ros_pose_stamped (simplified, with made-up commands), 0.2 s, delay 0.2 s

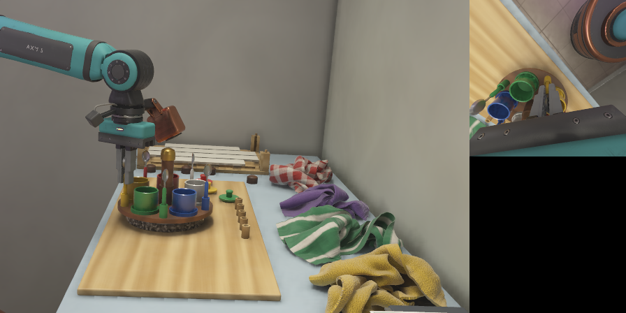R 590 -150 111, 0 0 -100, -91 42 0, 7. Camera 797 -1296 428, 2 98 -22, 100 0 7
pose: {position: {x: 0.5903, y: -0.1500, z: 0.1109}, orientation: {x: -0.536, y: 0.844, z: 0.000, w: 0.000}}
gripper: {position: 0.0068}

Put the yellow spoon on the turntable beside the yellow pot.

pose: {position: {x: 0.5898, y: -0.1504, z: 0.1019}, orientation: {x: -0.537, y: 0.844, z: 0.000, w: 0.001}}
gripper: {position: 0.0000}
